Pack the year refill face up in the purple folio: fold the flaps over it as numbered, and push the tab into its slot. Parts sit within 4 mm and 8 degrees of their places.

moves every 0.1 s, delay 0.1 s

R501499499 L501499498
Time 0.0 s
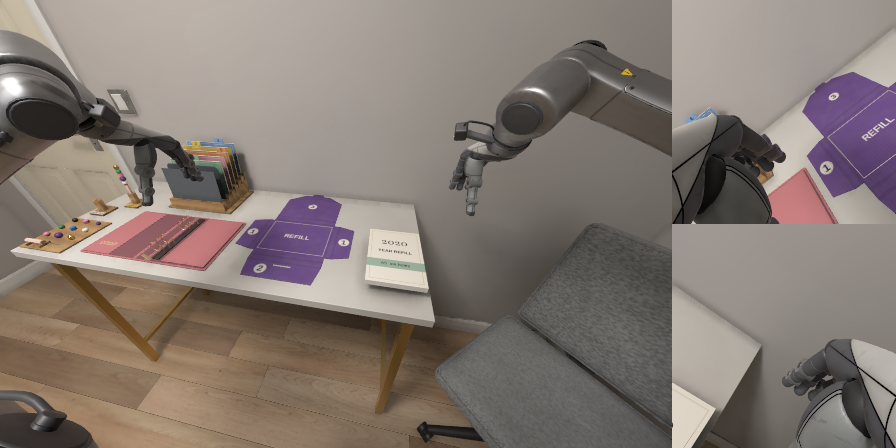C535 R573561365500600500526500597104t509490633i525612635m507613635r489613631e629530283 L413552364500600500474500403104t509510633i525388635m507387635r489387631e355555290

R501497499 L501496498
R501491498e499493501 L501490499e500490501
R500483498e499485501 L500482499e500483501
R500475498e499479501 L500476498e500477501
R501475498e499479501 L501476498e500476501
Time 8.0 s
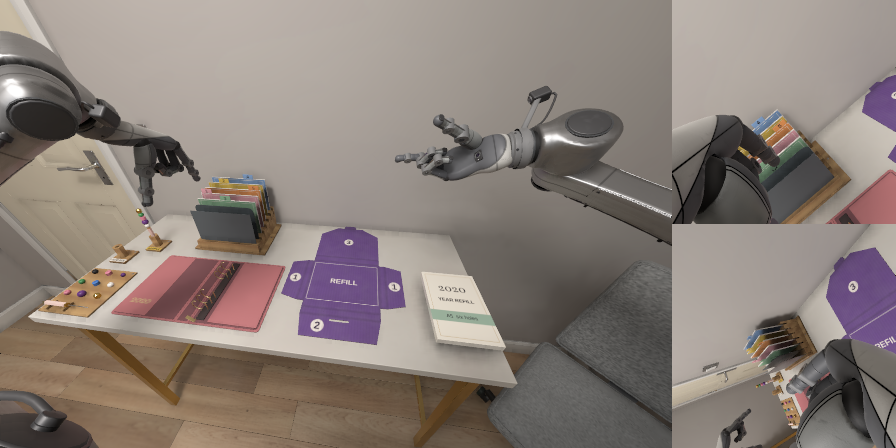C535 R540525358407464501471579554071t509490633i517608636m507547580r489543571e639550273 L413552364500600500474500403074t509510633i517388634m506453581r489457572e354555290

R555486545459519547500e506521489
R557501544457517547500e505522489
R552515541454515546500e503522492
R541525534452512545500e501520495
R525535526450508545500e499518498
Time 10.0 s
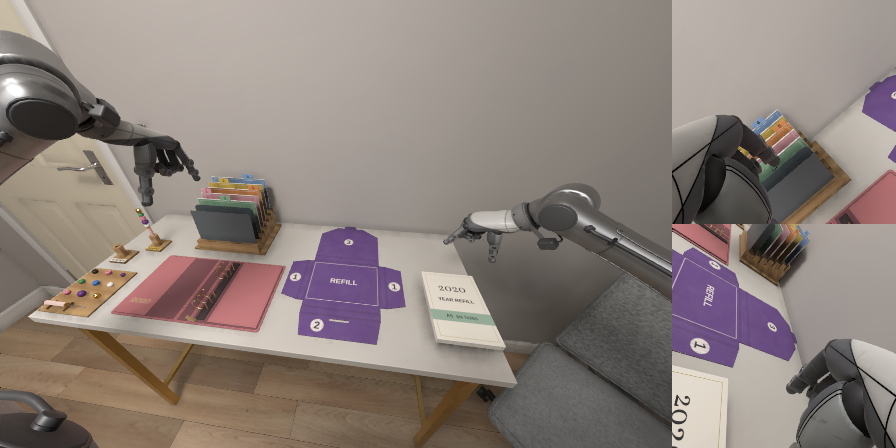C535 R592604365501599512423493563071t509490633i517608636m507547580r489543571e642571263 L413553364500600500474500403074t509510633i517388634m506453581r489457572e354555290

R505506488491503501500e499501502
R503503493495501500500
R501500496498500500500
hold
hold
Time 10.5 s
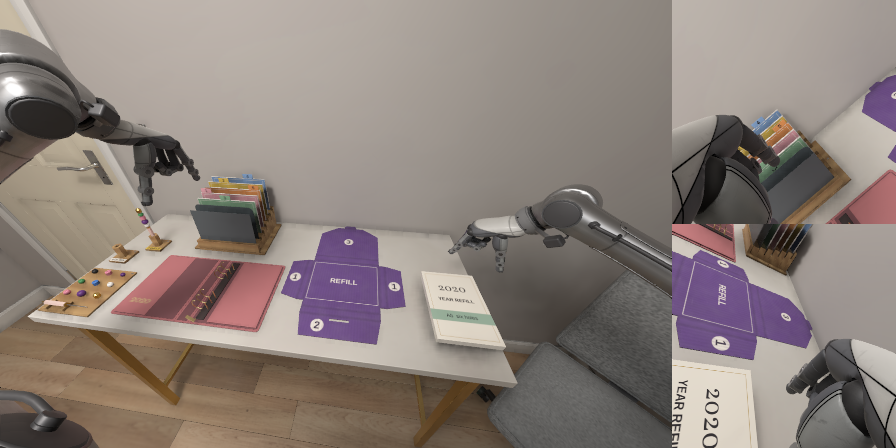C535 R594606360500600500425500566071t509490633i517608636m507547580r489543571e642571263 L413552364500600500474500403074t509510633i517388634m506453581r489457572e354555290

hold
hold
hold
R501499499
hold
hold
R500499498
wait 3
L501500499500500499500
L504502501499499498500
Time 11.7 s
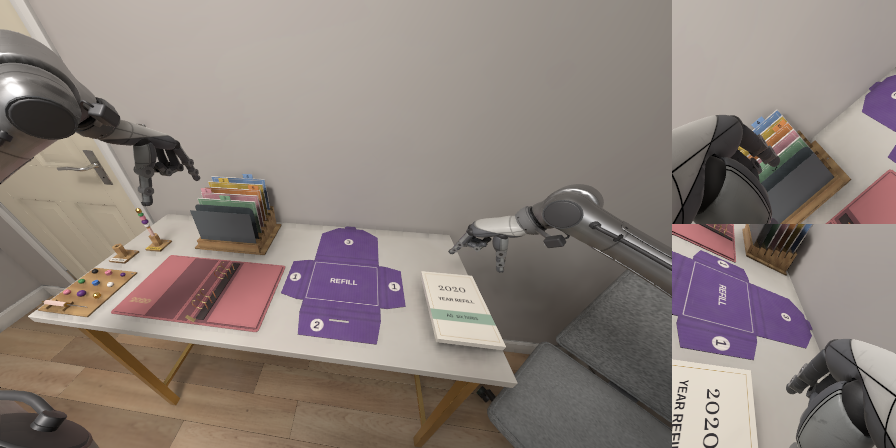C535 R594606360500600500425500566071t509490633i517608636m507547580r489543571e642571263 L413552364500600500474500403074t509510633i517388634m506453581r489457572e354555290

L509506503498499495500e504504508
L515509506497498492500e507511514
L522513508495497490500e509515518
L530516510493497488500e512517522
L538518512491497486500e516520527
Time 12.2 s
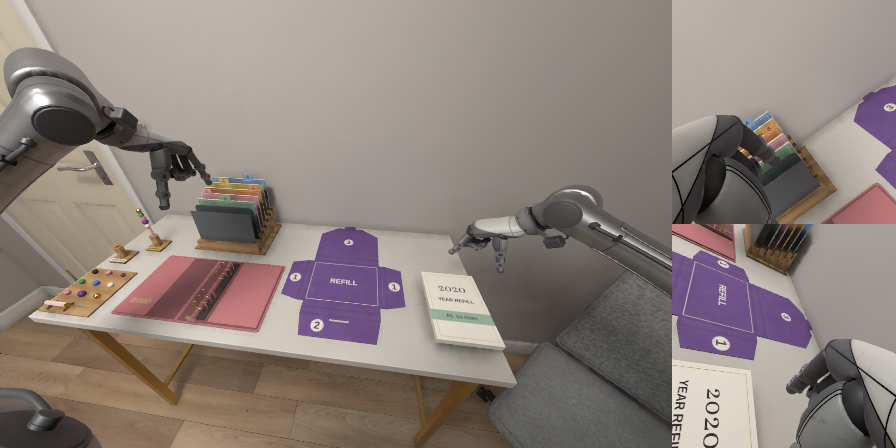C535 R594606360500600500425500566071t509490633i517608636m507547580r489543571e642571263 L420557366511599494477497403074t509510633i517388634m506453581r489457572e357559295

L548518513490497485500e523521535
L559517512489498485500e528520539
L570516510487499486500e534519542
L580514505485499487500e543514547
L591511499484500489500e548509548
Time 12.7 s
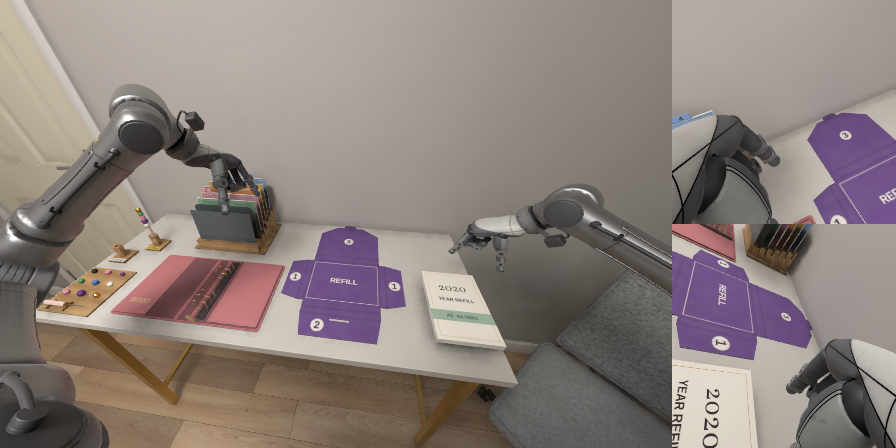C535 R594606360500600500425500566071t509490633i517608636m507547580r489543571e642571263 L448566372536590475479481404074t509510633i517388634m506453581r489457572e370568312

L599509492484500491500e556503549
L604506484484501495500e562495548
L607505473484501499500e570488546
L606506463486501503500e574479541
L602508454489501508500e580472535
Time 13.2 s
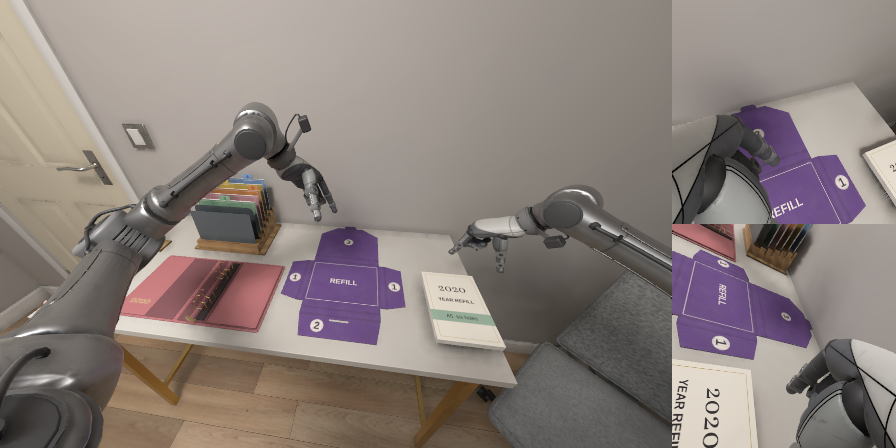C535 R594607359500600500425500566071t509490633i517608636m507547580r489543571e642571263 L501571364544574448475455414074t509510633i517388634m506453581r489457572e401568337

L595511446492499511500e582466527
L584515442495497514500e581459518
L572520442499496516500e581454508
L558526445503494518500e579454499
L546529451507493518500e574454491
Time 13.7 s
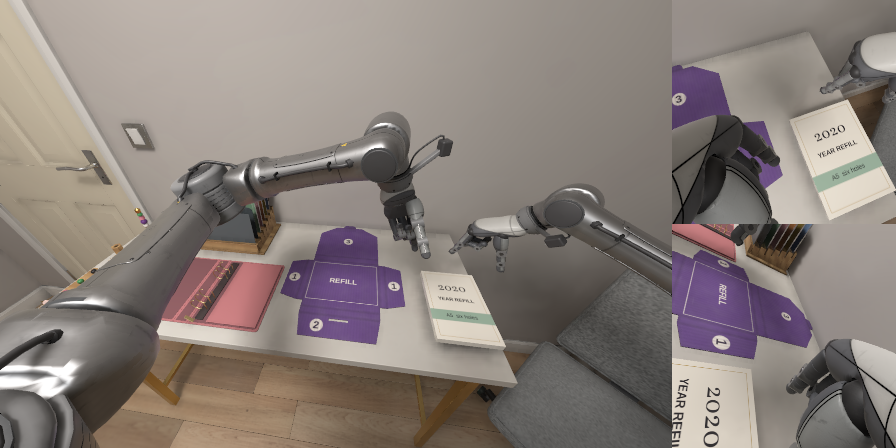C535 R594606359500600500425500566071t509490633i517608636m507547580r489543571e641570263 L547578336528574439489440421074t509510633i517388634m506453581r489457572e443547349

L533531460511491517500e568456484
L522532470514490516500e563457477
L513530480517490514500e557461473
L507525489518490512500e550466471
L502521497518490509500e544471470
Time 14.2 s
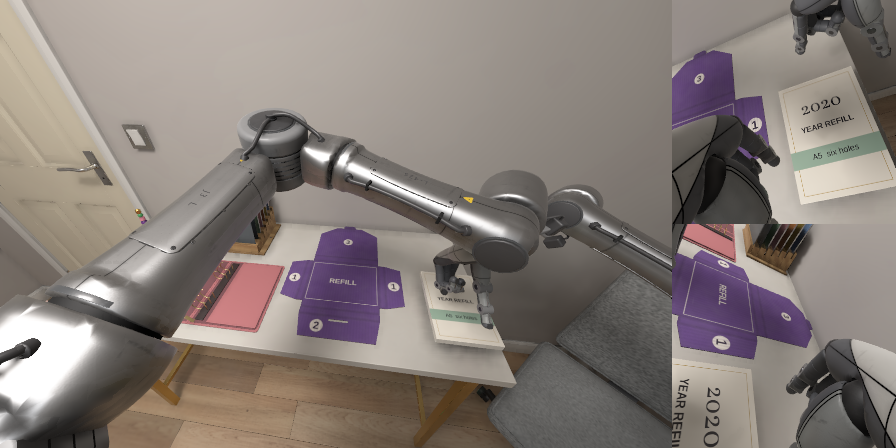C535 R594607359500600500425500566071t509490633i517608636m507547580r489543571e641571263 L563597317510591460520459411074t509510633i517388634m506453581r489457572e478524339

L499516503518491507500e538475470
L497512507517493506500e532480472
L496508508514494505500e526485476
L496504508512495503500e520489480
L496502506509496502500e514493485
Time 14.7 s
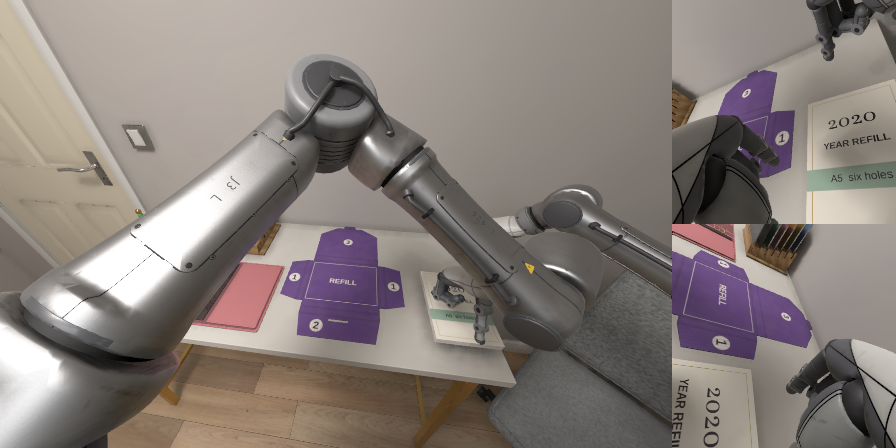C535 R594607360500600500425500566071t509490633i517608636m507547580r489543571e641571263 L563606321501600491537491408074t509510633i517388634m506453581r489457572e496511323

L497500504506498501500e509497491
Le505500496
hold
hold
hold
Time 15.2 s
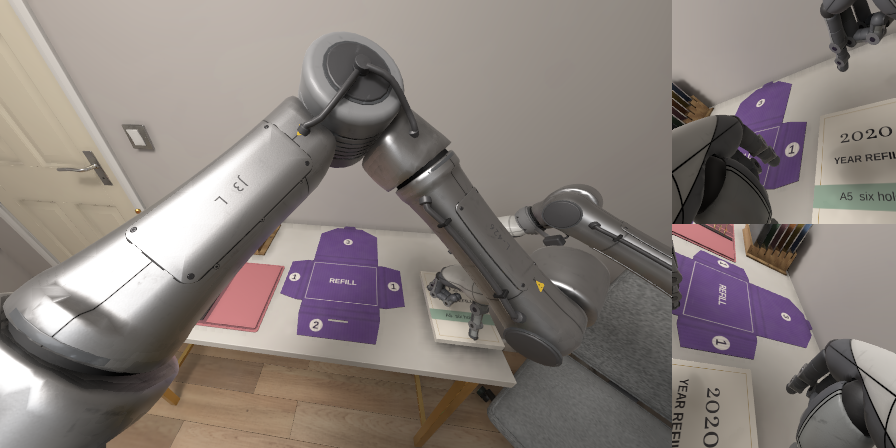C535 R594606360500600500425500566071t509490633i517608636m507547580r489543571e641571263 L562606323500600500541500409074t509510633i517388634m506453581r489457572e500508319

hold
hold
L497499498
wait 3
R498515500t500503501i499502500 L499515500500499500500t501497501i500506502
R498531500t501507501i499498500 L499531500t501493501i500507502
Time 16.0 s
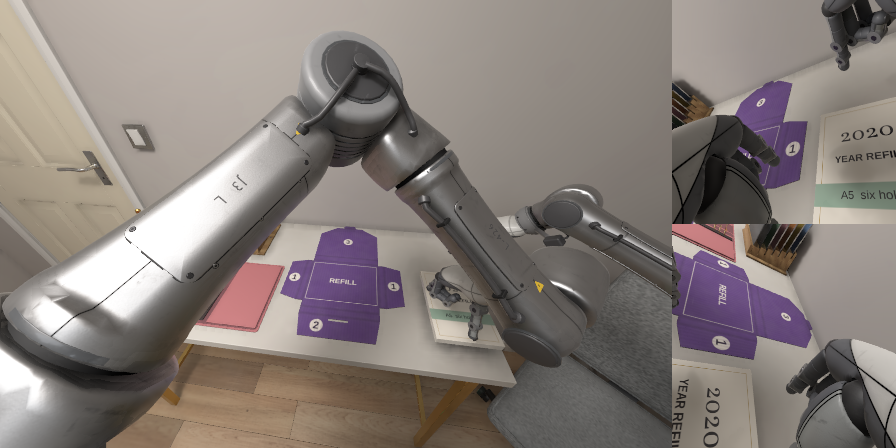C535 R594606360500600500425500566071t509490633i517608636m507547580r489543571e641571263 L562606323500600500541500409074t509510633i517388634m506453581r489457572e500508319

R498536500 L500536500i500506501
R499529499i500497500 L499529499t500498500i499501500
R499516498t500504501i501494501m500500499r500500499 L498516498t500495501i500506501m500500499r500500499
R499504499t500499500i501500500m500500501r500501500 Lt500500499i500500499
Rt500503500i500497500m500499500r500500499 Lt500498500i500502500
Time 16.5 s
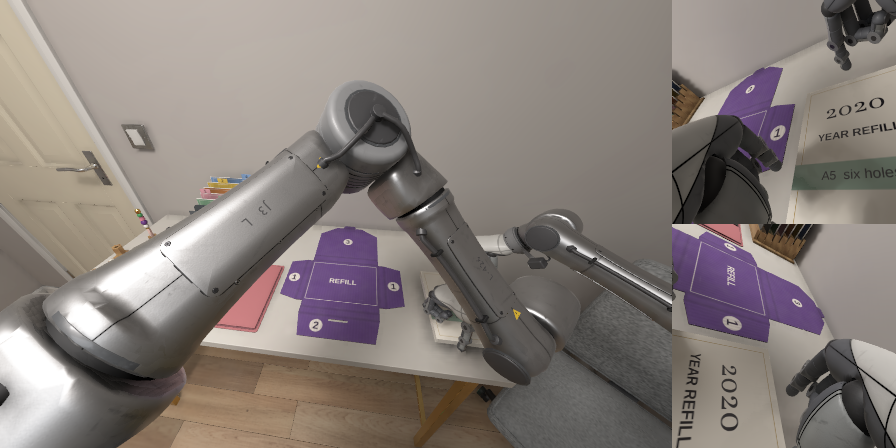C535 R593621360500600500425500566062t510497634i516604636m507547580r489543571e639578262 L562621323499600500542500409063t510503634i516395636m506453580r489457572e504518320

Rt500508501i500493501m500500497r500500498 L499499500t500492501i500507501m500500498r500499498
Rt500514501i500487502m500500496r500500497 Lt500501500i500498500m500500501r500500501
R499499499t500497499i500505499m500500501r500500501 Lm500500501r500500501
R498498499t499492498m500500503
R497498499 L499499500
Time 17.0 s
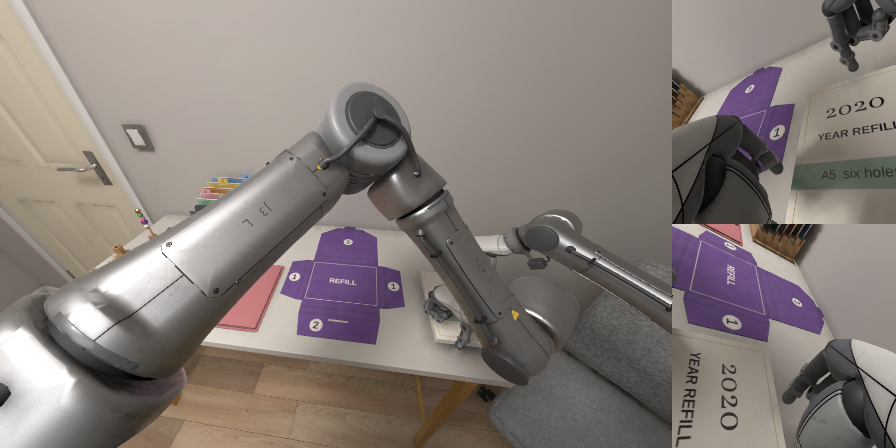C535 R593621360500600500425500566048t511507635i517595637m507547577r489544569e640578262 L562621323500600500542500409060t510501634i516397636m506453580r489457571e504518320

hold
hold
hold
R500505499t501505500i500496500 L500504499t500498500i500503500
R501510500t501508500i500492500 L500509499t501494500i500506500
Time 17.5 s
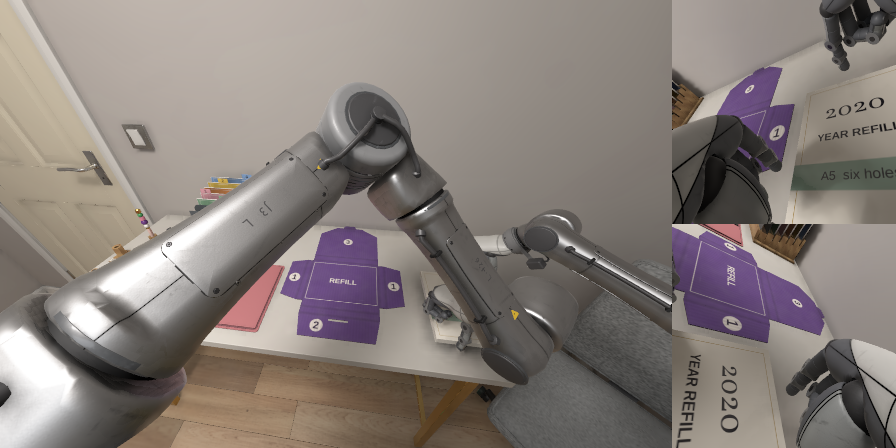C535 R593621360500600500425500566062t510497633i516605635m507547580r489544571e640578262 L562621323500600500542500409063t510503634i516395636m506453580r489457571e504518320

R501512500t502510499i500490500 L500511499t502491500i500509500
R500510500t502510495i500490496 L499511499t502490497i500510497
R499509499t501506497i500494497 L499510499t502490494i500511494
R499508499t501505497i500498501 L499508499t500496500i500502501e501513504
Rt500505502i501495502m500500499r500500499 L499504499t499496503i500504503m500500497r500500497
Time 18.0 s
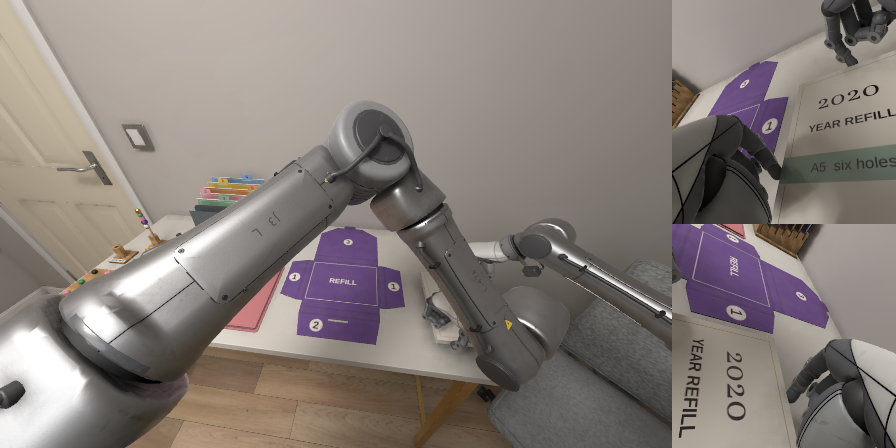C535 R594627360500600500425500566044t512510630i516593632m507547580r489544571e639581261 L562627323500600500542500409043t512490631i516408633m506453580r489457571e506523320

R498502499t500510502i501489502m500500496r500500497 Lt499492504i501509504
R498500499t500512501i501485499 Lt500490501i501511501m500500496r500500497
Rt500512500m500500496r500500497 Lt500486498i501512498m500500497r500500497
Rt500512498m500500497r500500497 Lt500486498m500500497r500500497
Rt500511498m500500497r500500497 Lt501486498i502509498m500500497r500500497
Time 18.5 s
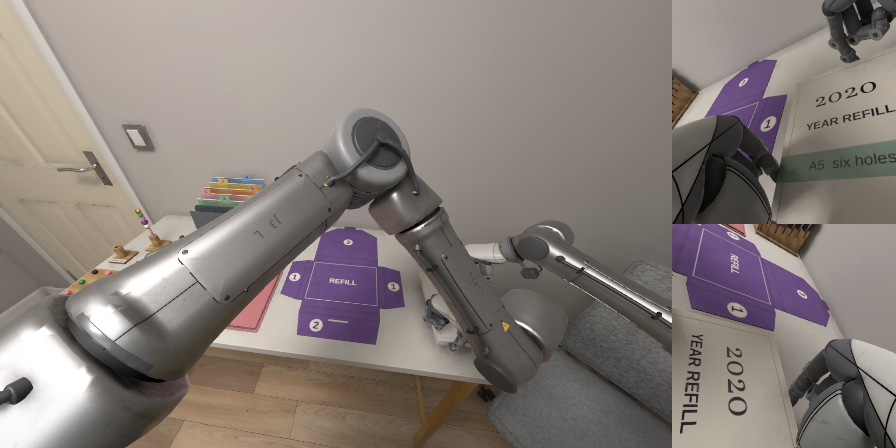C535 R594628360500600500425500566037t513514632i515588634m507547576r489544568e639582262 L562628323500600500542500409040t512489634i515412635m506453575r489457567e506525322

R498499498499500500500t499510498m500500497r500500497 Lt500487499m500500497r500499497
Rt499510499m500500497r500501497 Lt500487499m500500497r500499497
Rt499510499m500500497r500501497 Lt500488499m500500497r500499497
Rt499510499m500500497r500501497 Lt500488499m500500497r500499497
Rt499510499m500501497r500501498 Lt500488499m500499497
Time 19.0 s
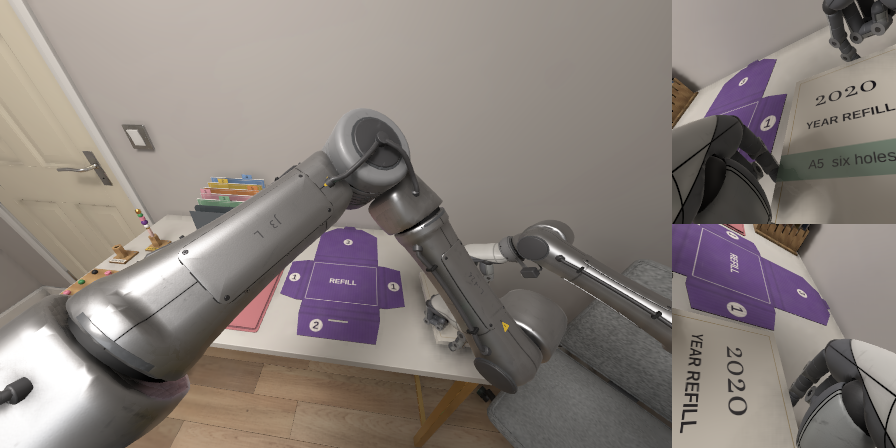C535 R594628360500600500425500567037t513514632i515588634m507547571r489545563e639582262 L562629323500600500542500409039t512488633i516412634m507453571r489455562e506525322

Rt499510498r500501498 Lt500488499r500499499
Rt498510498m500501498r500501499 Lt500488499r500498499
R498496498t498510498r500501499 L500495500t500488499m500499499
R497492498500500500500t498510499 L498492501501501499500t500488499
R494489499500503500500t498510499i503490499 L491489505501504499500t500488499
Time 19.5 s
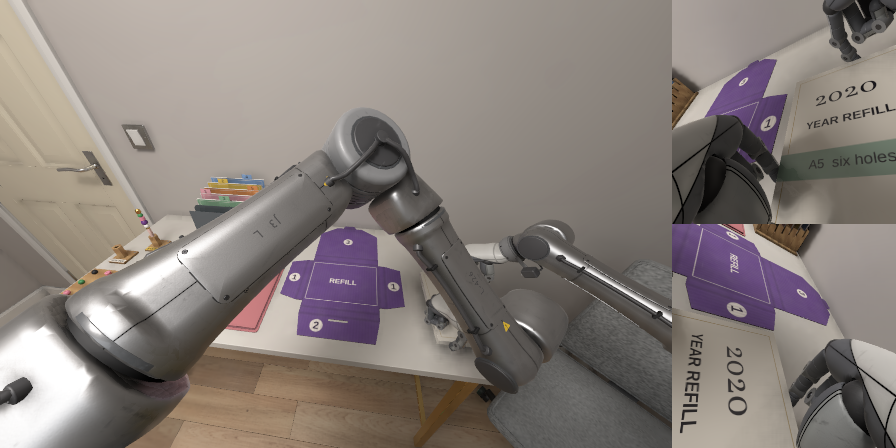C535 R594628360500600500426500567038t513514631i515588634m507548567r489546560e639582261 L562628323500600500542500409040t512488633i516412634m507451568r489453560e506524321

R490488499500507499500t498510499 L483488509500508500500t500488499
R485489499500512499500t498511499 L473488515500512500500t500488499
R481490498500516500500t498511498 L465490520501516500500t499488499
R478493498500517500500t498511498 L462493523501518499500t499487499
R477496497500517500500t498510498 L463496524500518499500t499487499e456488519
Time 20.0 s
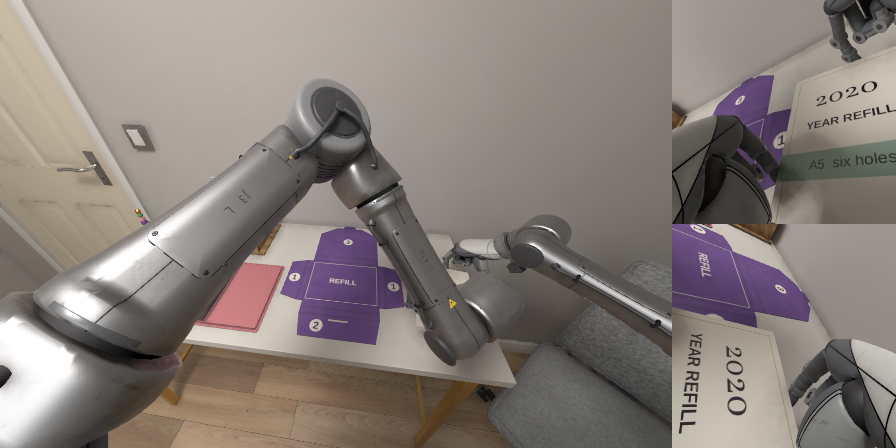C535 R588623360500600500441501581037t513514632i516588634m507548567r489546560e639582261 L550624330500600500523500403040t512488633i516412634m507451568r489453560e494518328

R477498497500517500500t497510499 L464497524500518500500t499487498
R476499496500517500500t497510499 L465497524500518500500t499487498
R475499495500517500500t497510499 L466498524500518500500t499487499
R473498495500517500500t497510498 L466498524501518499500t499487499e450498512
R472498495501517500500t497510498 L467497524501518499500t499487499
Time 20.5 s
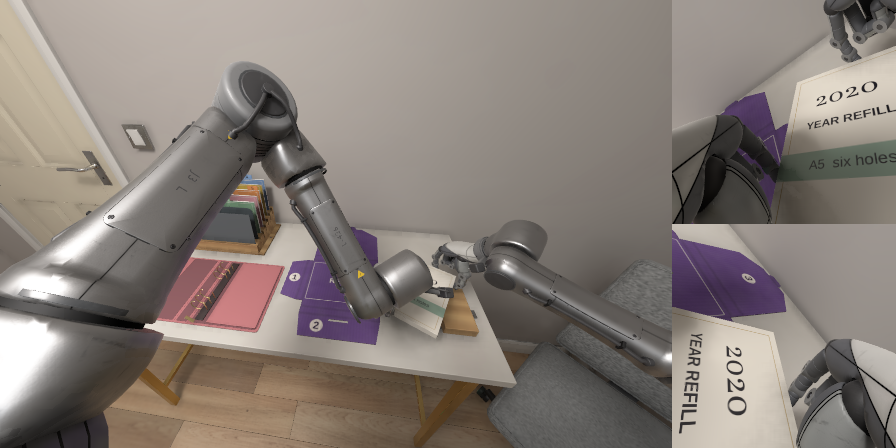C535 R578623359500600499469501595038t513514632i516588634m507548567r489546560e635588263 L532623343500600500491500400041t512488633i516412634m507451568r489453560e469513338

R472498494501517500500t497510498 L469497524500519499500t499487499e441507510
R471498494500517500500t497510498 L470498524500519500500t499487499e436515509
R470498495500517500500t497510499 L470499524500518500500t499487499
R469499494500517500500t497510499 L471500524500518499500t499487499e442515500
R468500494500517500500t497510499 L473500524500519499500t499487498e445517498
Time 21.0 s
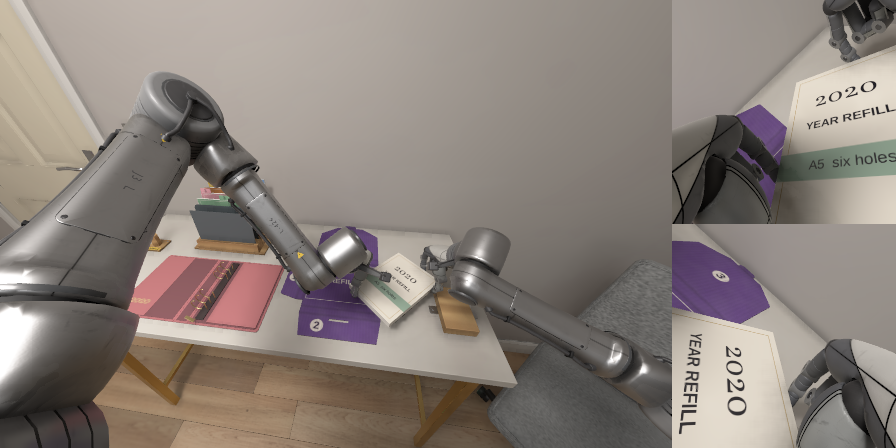C535 R565623357500600500501500600038t513514631i516588634m507548567r489546560e627597271 L516623356499600500459499409040t512488633i515412634m507451568r489453560e439516342

R467501494500517500500t497511498 L474501524501519499500t499487498e453512495
R466502495500517500500t497511498 L475502523501518499500t499487499e460511493
R466503494500517500500t497510498 L476503522500518499500t499487499e463513492
R465503495500517500500t496510499 L477503522500519499500t498487499
R464504495500518500500t496510499 L479504522500519499500t498487499
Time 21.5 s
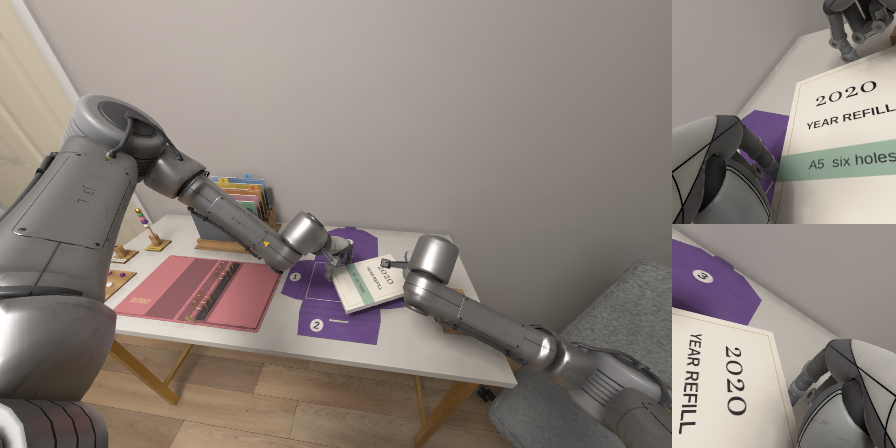C535 R549626355500600500533500594037t513514631i516588634m507548567r489546560e611605282 L502626370500600500432500426040t512488633i515412634m507451568r489453560e415523340

R463506495500518500500t496510499e457507521 L480505522500518499500t498487499
R461506496500517500500t496511498e470483530 L481506520500518500500t498487498
R462506496500516500500t496511498e483455540 L482506519500518500500t498487498
R470506497501513500500t496511498e488454535 L487505515500515499500t498486498
R479504499501510500500t496510498e486468524 L492504509500511499500t498486499
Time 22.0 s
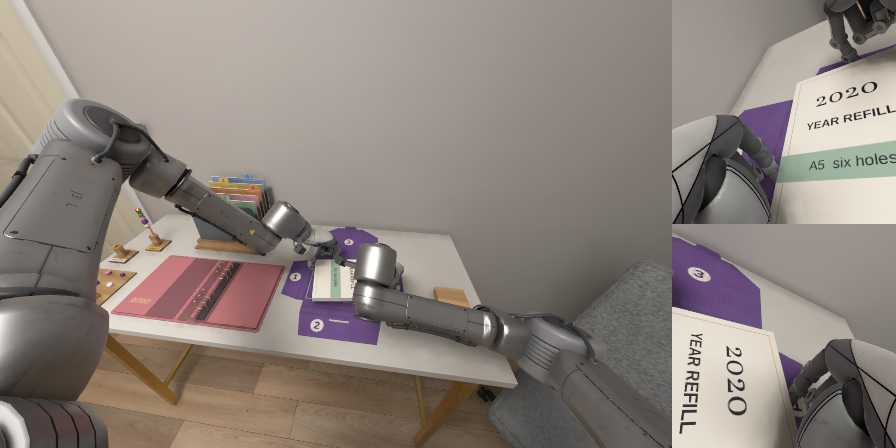C535 R531630353501600500561500579037t513514632i516588634m507548567r489546560e595600296 L491630382500600500413500451041t512489633i515413634m507451568r489453560e409524338

R488501499500505501500t496510498e490483513 L497502503500507500500t498486499
R495498499500502501500t496510499 Lt498486499
Rt496510499 Lt498487499
Rt496510499 Lt498487499
R499498500t496511498 L503499497t498487499
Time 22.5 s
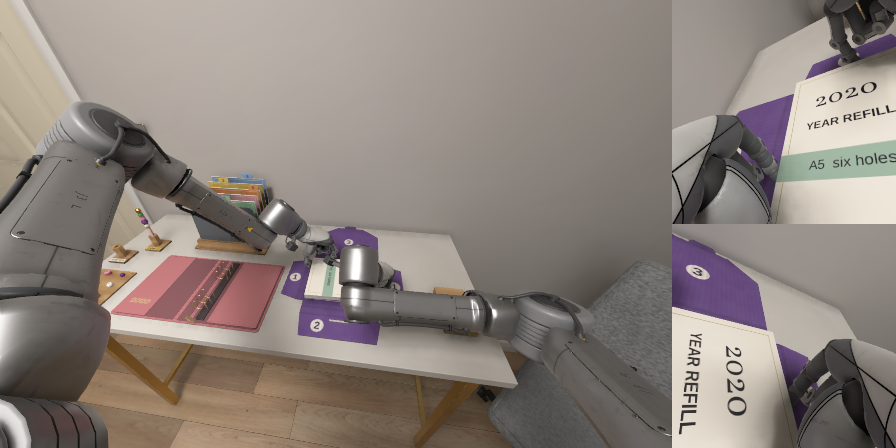C535 R526632353501600500567500574038t513514632i516588634m507548567r489546560e591592302 L489632384500600500409500458040t512488633i515413634m507451568r489453560e409524338

R500501499500501500500t496511498e500496502 L505501498500502500500t498487499
R501503498500503500500t496511498e500495502 L508503498500504500500t498487499
R500503498t495510498e501494502 L507504498t498487498
R499503499t495510498e501493503 L505503497t498487498
R499501500t495510498e501496502 L503501497t498487498
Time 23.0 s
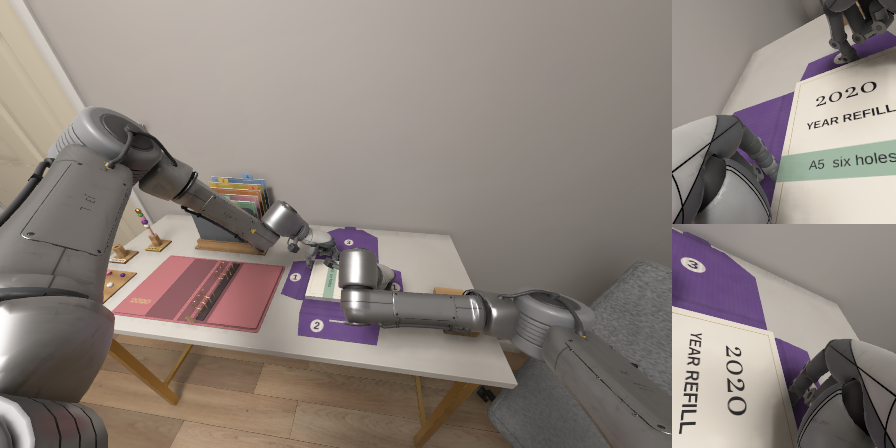C535 R527634352501600499569500572037t513514631i516588634m507548567r489546560e591591303 L490634385500600500408500460040t512488633i515413634m507451568r489453560e411526339

Rt495510499e501498501 Lt498486499
Rt495510499 Lt498486499
Rt495510499 Lt498486499
Rt497508499i502493500 Lt498491499i502506500
Rt499503500i501498500e501496501 Lt499497500i500502500
R500499499t500500501i500500501e502492503 L502500498t500500501i500500501
